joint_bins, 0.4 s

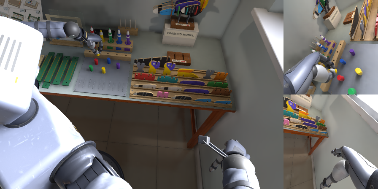R joints 2 127 -25 123 87 -20 39, 436 -427 994, 0 0 -100, 100 0 0, 96, tips 15 -12 123, 21 106 124, 4 106 125, -13 107 122, -28 104 102. L joints 41 78 -52 113 52 -54 43, 511 380 885, 1 1 -100, -100 -1 -1, 6, tips 16 -36 125, 24 -56 125, 7 -58 125, -10 -40 62, -21 -40 56. Torso joints 673. Base. Camera 79 -320 1649, 44 34 -83, 69 -72 6

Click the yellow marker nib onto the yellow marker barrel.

128 128 128 128 128 128 128 255 128 128 128 128 128 128 128 128 128 128 128 128 128 128 128 162 112 127 71 162 122 76 0 129 125 127 128 129 127 128 129 128 128 128 125 128 128 126 128 128 128 128
